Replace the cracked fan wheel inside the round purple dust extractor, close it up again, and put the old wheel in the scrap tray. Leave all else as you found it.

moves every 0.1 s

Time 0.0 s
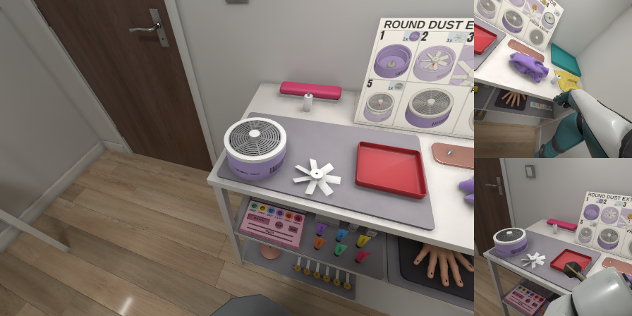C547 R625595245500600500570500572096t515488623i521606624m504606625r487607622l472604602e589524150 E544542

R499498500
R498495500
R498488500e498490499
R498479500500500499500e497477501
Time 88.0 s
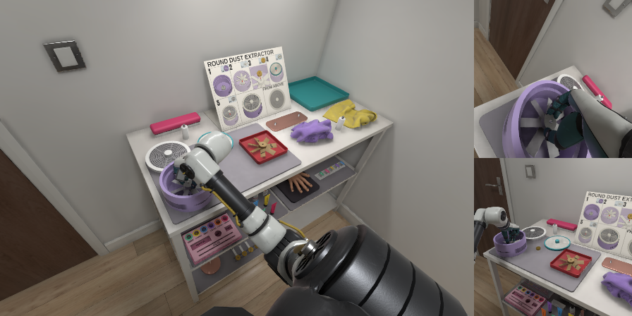C544 R461646366500600500418500558024t515527624i524566625m507566625r490543555l478542551e530629300 E453542

R500501499t501517495m499492497
Rt501518495i499492498m499491497
hold
R500499499500500500500
hold
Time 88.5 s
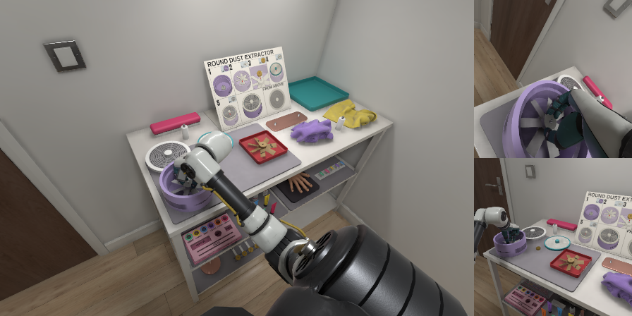C544 R461646366500600500418500557024t514527624i524566625m506566625r490543555l478542551e531629300 E453542

hold
hold
R500498499
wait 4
R499500499500502500500t501508498i499496499m500496498
R500501499500503500500t500499500i500501500m500501500
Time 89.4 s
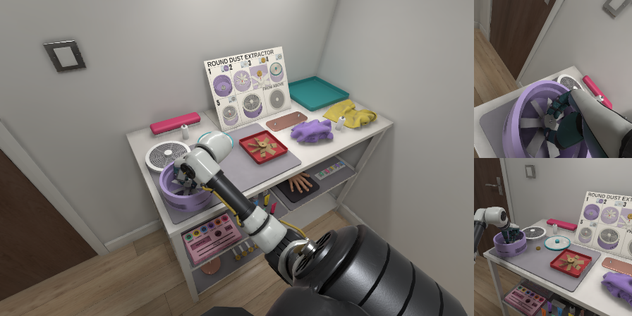C544 R461646366500600500419500558025t514527624i524566625m506566625r490543555l478542551e531629300 E453542

R500498499500505500500t500498500i500503500m500502500
R500493499500507500500t500496500i500505500m500504500
R499482500500508500500t500494500i500506500m500506500r500498502l500499502
R500471500500509500500i500505500r500499504l500499503
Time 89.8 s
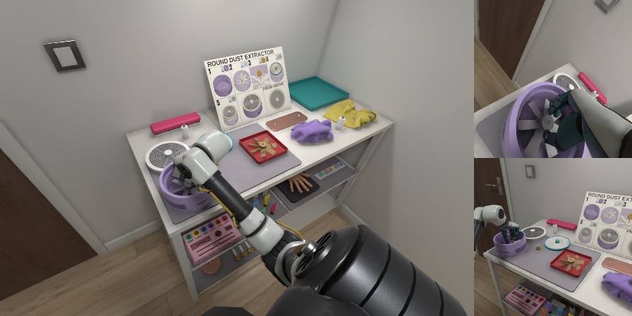C544 R461642366500600500424500566035t514522624i524572625m506572625r490542557l478541552e529630299 E453542

R503466505501509500500t501497500r500498507l501498506
R508468513501510500500t501501500i499500500m500500501r500498509l501498507
R516474527500510499500t501507500i499497500m500497500r500499506
R524479539500510499500t500503500i500496500m500496500r500499504
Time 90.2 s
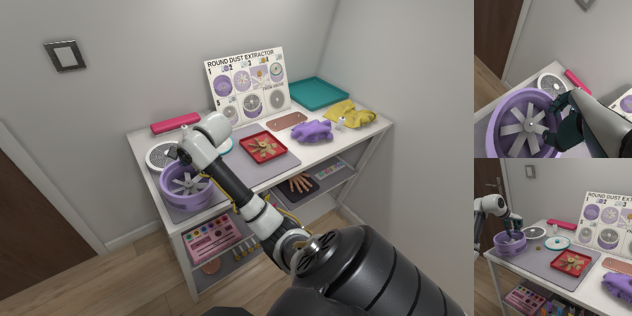C544 R466631374501600500434500575033t515524624i523572625m506572625r490540565l479539559e528626306 E453542

R529487547500509500500t500506499m500497499r500500501
R529496548500509500500t500499500i501500500m501500500
R528508547500510500500i500500501m500500501
R525519542500510500500i499500500m500500501
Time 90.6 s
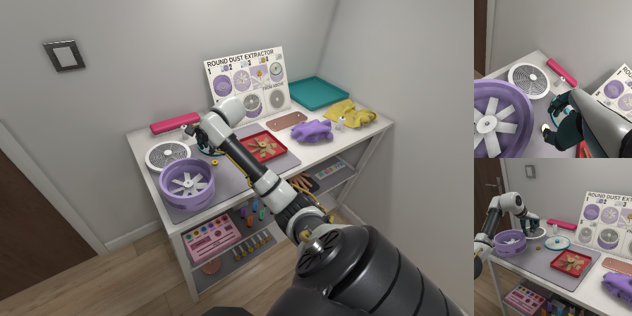C544 R477632392501600499444501583031t515525624i524570626m507571626r490540566l479539559e536616316 E453542

R518529530501509500500i500499500
R512533519501509500500
R505529507501508500500
R502519501501506500500
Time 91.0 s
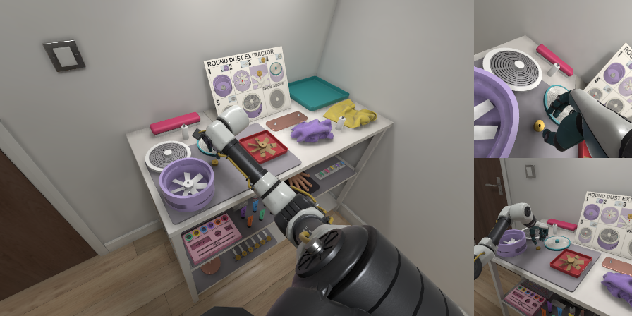C544 R481643400500600499454501589031t515524624i524569626m506570626r490540566l479539559e536617315 E453542

R500509498501503500500
R500504498
R500501499
hold
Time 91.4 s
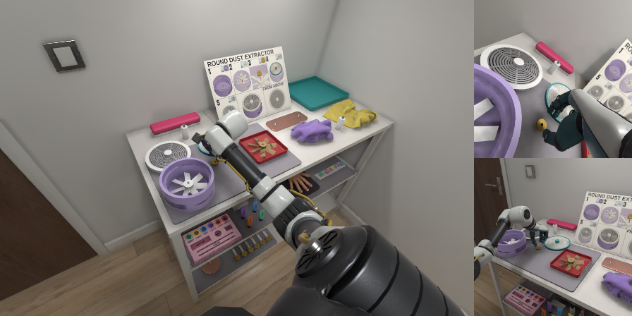C544 R481645400500600500455500589031t515524624i524569626m506570626r490540566l479539559e536618314 E453542

hold
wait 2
R499505496
R498513494
R498517495
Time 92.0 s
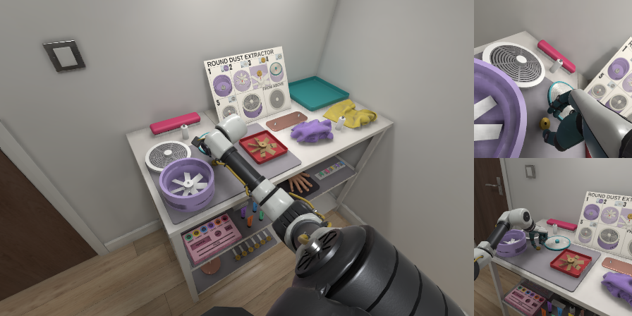C544 R480649399500600500455500589031t515524624i524569626m506570626r490540566l479539559e535619313 E453542

R499515497
R500510499
R500506498t500505501i500494500m500494500
R500501499500499500500t500510501
